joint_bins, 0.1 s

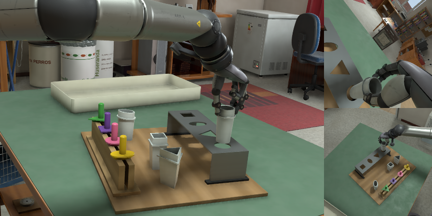R joints 102 41 71 73 -91 -47 21, 653 -168 165, 0 0 -100, 97 25 0, 31, tips 13 17 105, 20 60 105, 5 61 105, -9 36 47. Torso joints 784. Base. Camera 223 -959 432, 32 90 -30, 95 -32 6

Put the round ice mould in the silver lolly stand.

125 127 126 127 127 132 129 51 128 128 128 128 128 128 128 128 128 128 128 128 128 128 128 128
